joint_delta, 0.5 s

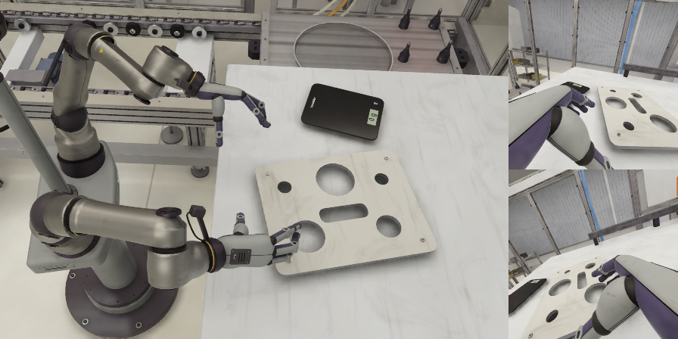R joints 19 14 54 29 55 10, 571 -432 101, 44 70 -57, 88 -47 10, 106, tips 16 -12 136, 28 115 137, 5 116 138, -18 116 134. L joints -51 32 76 -54 39 103, 553 -168 105, 27 -64 -72, -95 -27 -12, 106, tips 17 12 136, 28 -115 137, 5 -116 138, -18 -116 134. Camera 449 -860 926, 11 57 -81, 99 -16 3

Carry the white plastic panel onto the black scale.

R607662311702528478500t500500500i500500500 L529628421321434787500t500500500m500500500
